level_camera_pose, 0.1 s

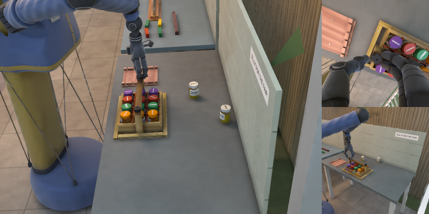R -172 1026 1759, 0 100 0, 34 0 -94, 33, tips 0 -28 177, 15 27 178, -15 27 178. Base. Camera 1185, -4 58 82, 100 6 0
R457756690500600500534500406033t500500500i500500500m500500500 B500500500

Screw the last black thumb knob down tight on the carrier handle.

R457756690500600501569501427027t500503500i500495500m500497500
